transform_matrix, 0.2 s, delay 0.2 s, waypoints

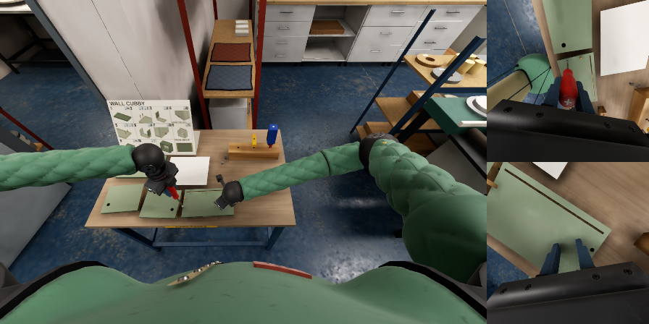R 496 97 31, 26 29 -92, 75 -66 0, 30. L 458 280 209, 0 -1 -100, 92 -40 1, 27. Base. Head 0 54. Camera 132 3 859, 58 0 -82, 0 -100 0
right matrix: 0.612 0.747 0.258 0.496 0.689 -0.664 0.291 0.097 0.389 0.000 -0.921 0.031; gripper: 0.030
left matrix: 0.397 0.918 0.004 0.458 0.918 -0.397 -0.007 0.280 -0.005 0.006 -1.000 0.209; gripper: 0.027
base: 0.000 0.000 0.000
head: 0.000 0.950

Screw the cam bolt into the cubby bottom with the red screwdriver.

right matrix: 0.625 0.738 0.256 0.497 0.681 -0.675 0.284 0.097 0.383 -0.003 -0.924 0.020; gripper: 0.031
left matrix: 0.397 0.918 0.004 0.458 0.918 -0.397 -0.008 0.279 -0.005 0.007 -1.000 0.204; gripper: 0.000
